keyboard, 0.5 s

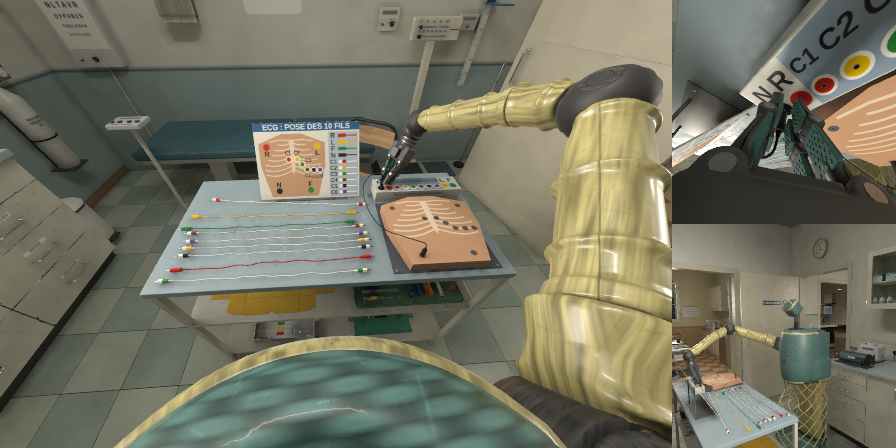R 209 544 762, -38 89 -24, 53 0 -85, 14. Base. Head -8 47. Camera 1455, 0 73 68, 100 0 0

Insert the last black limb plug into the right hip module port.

> f7 j1 x14
